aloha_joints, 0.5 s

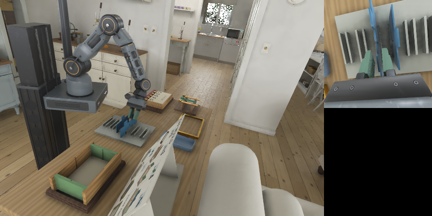R joints 11 34 120 130 -44 143, 399 -165 77, -20 -51 -84, -93 37 0, 20. Torso joints 522. Base. Camera 482 -1069 615, 7 89 -46, 99 -2 11
[0.184, 0.601, 2.099, 2.271, -0.775, 2.503, 0.21, 0.522, 0.000, 0.000, 0.000]

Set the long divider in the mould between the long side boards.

[0.184, 0.610, 2.098, 2.265, -0.770, 2.512, 0.00, 0.522, 0.000, 0.000, 0.000]
